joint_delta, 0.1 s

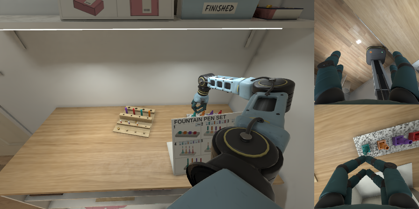R joints 75 96 -97 74 -83 68 -57, 319 -653 136, 2 -2 -100, -84 -55 0, 0, tips 18 -8 131, 19 4 130, -19 5 131, -19 -7 131. L joints 116 42 -101 86 -71 98 -47, 507 218 386, 0 0 -100, 0 -100 0, 112, tips 19 66 131, 19 -66 131, -19 -66 131, -19 66 131. Torso joints 773. Base. Head -46 41. Camera 108 -56 682, 52 -54 -66, -72 -70 0

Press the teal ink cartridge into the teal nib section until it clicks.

R493485488475519495483500t500507498i500491496m500491496r500508497 L500493500494501502500500 T499 B500500500 E500500
